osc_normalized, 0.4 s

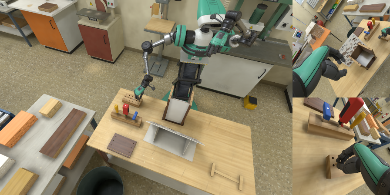R 489 -499 97, 0 0 -100, 69 -73 0, 0, tips 15 40 125, 24 53 125, 7 52 126, -10 41 62, -21 39 56. L 473 -45 644, -1 6 -100, -83 56 4, 22, tips 15 -28 124, 24 -66 126, 7 -65 125, -10 -40 66, -21 -39 59. Base. Camera 1305 -361 1209, -60 -6 -80, -13 99 3

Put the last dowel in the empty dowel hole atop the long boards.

[0.000, 0.008, 0.243, 0.001, 0.000, 0.028, 0.99, 0.000, 0.000, 0.000, 0.000, 0.000, 0.000, 0.000, 0.000, 0.000, 0.000, 0.000, 0.000, 0.000, 0.000, 0.000, 0.000, 0.000, 0.000, 0.000, 0.000, 0.000, 0.54, 0.000, 0.000, 0.000, 0.000, 0.000, 0.000, 0.000, 0.000, 0.000, 0.000, 0.000, 0.000, 0.000, 0.000, 0.000, 0.000, 0.000, 0.000]
